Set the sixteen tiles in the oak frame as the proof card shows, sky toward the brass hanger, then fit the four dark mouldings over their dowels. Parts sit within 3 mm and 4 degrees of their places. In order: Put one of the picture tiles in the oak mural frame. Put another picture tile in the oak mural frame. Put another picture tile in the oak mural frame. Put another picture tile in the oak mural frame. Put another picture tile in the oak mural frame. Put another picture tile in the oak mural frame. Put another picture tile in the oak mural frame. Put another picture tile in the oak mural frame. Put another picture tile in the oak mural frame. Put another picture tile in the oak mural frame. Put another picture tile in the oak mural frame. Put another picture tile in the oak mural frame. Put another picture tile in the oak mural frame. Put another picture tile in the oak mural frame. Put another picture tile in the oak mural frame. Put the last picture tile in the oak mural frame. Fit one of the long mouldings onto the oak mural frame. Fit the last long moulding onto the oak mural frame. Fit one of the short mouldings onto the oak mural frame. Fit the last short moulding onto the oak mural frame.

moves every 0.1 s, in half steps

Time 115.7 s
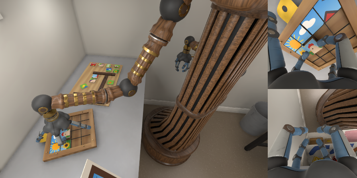C545 R621693518500600500417500444050t500465678i535500679m500535679r465500679e680634433 L406687339500600500470500595045t500534663i637500665m500470663r362500665e498634386

L502506499
L500514497
L500516497
L500512500501502502500
L503510500
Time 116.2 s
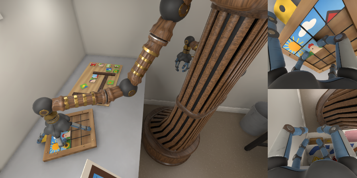C545 R621693518500600500417500444050t500465678i535500679m500535679r465500679e680634433 L405691339500600500471500596045t500534663i637500665m500470663r362500665e498634386

L503508500500500500500
L503504500
hold
L501502502
hold
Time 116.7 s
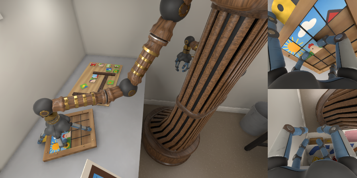C545 R622693518500600500417500444050t500465678i535500679m500535679r465500679e680634433 L405692339500600500471500596045t500534663i637500665m500470663r361500664e497634386

hold
L503500500t500499500i499500500
L503498500i499500500m500501500r499500500
L503496500t500500501i501500500m500499500
L501494502t500501501i501500500m500498500
L500488500t500503503m500497500r501500501
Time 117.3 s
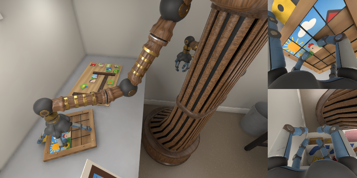C545 R621693518500600500417500444050t500465678i535500679m500535679r465500679e680634433 L406692339500600500471500596046t500535664i639500664m500469663r361500664e498634386

L502484499t500503503i501500499m500494503r499500499
L503480500t500501501i506500495r496500497
L504476502t500499498i510500492r494500495
L502474506500504500500m500499501r495500495
L502474519500508500500t500499499i505500496r497500497
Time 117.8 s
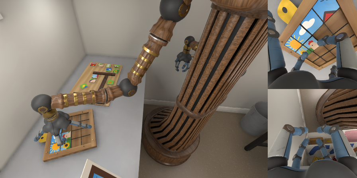C545 R621693518500600500417500444050t500465678i535500679m500535679r465500679e680634433 L406686340500600500473500596052t500536665i644500659m500464666r357500660e497634386

L505478546500520500500t500500501i503500497
L507480575500534500500r495500496
L511484605500544500500i502500498e526520528
L512490627500548500500i504500497r497500497e530522532
L514496636500550497500e528520536
